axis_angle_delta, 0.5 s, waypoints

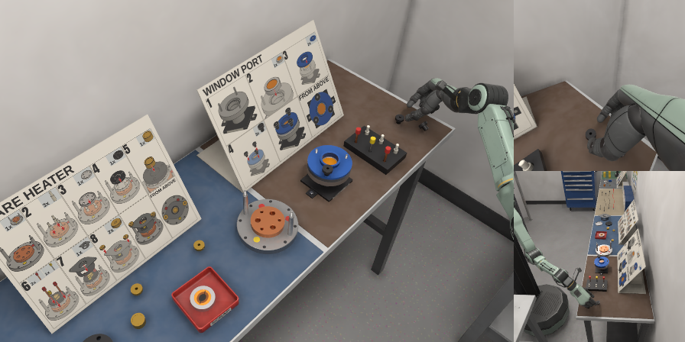R 747 -240 942, 42 39 -82, 68 -74 0, 22, tips 19 27 148, 20 85 150, 8 52 89, -14 49 80. Camera 90 686 1899, 55 -34 -76, -53 -85 0

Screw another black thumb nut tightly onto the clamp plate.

position: -5.6 -3.2 0.6; rotation: -0.62 0.76 -0.21 35.5; gripper: 2.2; thumb: 0.0 0.0 0.0; index: 0.0 0.0 0.0; middle: 0.0 0.0 0.0; ring: 0.0 0.0 0.0
